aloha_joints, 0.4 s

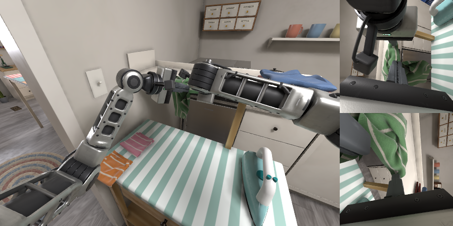R joints 92 12 -83 85 28 -93 -7, 624 -51 1197, 86 -25 -44, 43 -12 90, 0. L joints 48 16 -19 103 52 -69 83, 582 53 1209, 66 -69 -30, -21 21 -95, 2. Torso joints 483. Base. Head 12 32. Camera 128 18 1379, 83 17 -52, 20 -98 0
[0.846, 0.280, -0.336, 1.797, 0.904, -1.198, 1.457, 0.02, 1.612, 0.215, -1.449, 1.492, 0.489, -1.623, -0.125, 0.00, 0.483, 0.000, 0.000, 0.000, 0.202, 0.551]

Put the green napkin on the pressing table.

[0.845, 0.280, -0.336, 1.797, 0.904, -1.198, 1.457, 0.03, 1.619, 0.215, -1.443, 1.486, 0.491, -1.623, -0.133, 0.00, 0.483, 0.000, 0.000, 0.001, 0.202, 0.553]
